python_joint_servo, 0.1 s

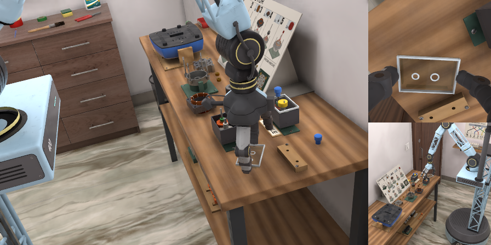R joints 3 39 4 122 -4 18 -53, 602 2 47, 1 2 -100, 54 84 2, 80, tips 0 -55 176, 30 110 168, 0 48 178, -30 109 168. Torso joints 566. Camera 345 -730 615, 12 85 -51, 96 -24 -16
arm.servo_j([0.057, 0.683, 0.062, 2.130, -0.078, 0.315, -0.934])
arm.gripper.move(0.080)
arm.move_thumb(0.000, -0.055, 0.176)
arm.move_index(0.030, 0.110, 0.168)
arm.move_middle(0.000, 0.048, 0.178)
arm.move_ring(-0.030, 0.109, 0.168)
torso.move(0.566)

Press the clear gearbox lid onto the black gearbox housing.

arm.servo_j([0.033, 0.639, 0.038, 2.136, -0.027, 0.351, -0.890])
arm.gripper.move(0.065)
arm.move_thumb(0.000, -0.044, 0.175)
arm.move_index(0.030, 0.102, 0.173)
arm.move_middle(0.000, 0.032, 0.176)
arm.move_ring(-0.030, 0.101, 0.173)
